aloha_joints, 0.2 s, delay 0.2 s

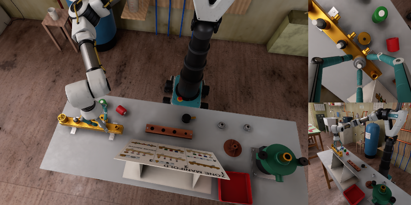R joints 49 58 -56 95 69 -89 -77, 560 -417 94, 0 0 -100, -31 95 0, 43, tips 0 -27 199, 24 14 199, -24 14 199. Torso joints 471. Base. Camera 825 -108 947, -44 -9 -89, -18 98 -2
[0.850, 1.009, -0.974, 1.662, 1.205, -1.560, -1.348, 0.25, 0.000, -0.027, 0.199, 0.024, 0.014, 0.199, -0.024, 0.014, 0.199, 0.471, 0.000, 0.000, 0.000]

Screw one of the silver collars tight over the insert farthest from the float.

[0.902, 1.027, -1.051, 1.663, 1.235, -1.527, -2.354, 0.25, 0.000, -0.027, 0.199, 0.023, 0.014, 0.199, -0.025, 0.014, 0.199, 0.471, 0.000, 0.000, 0.000]
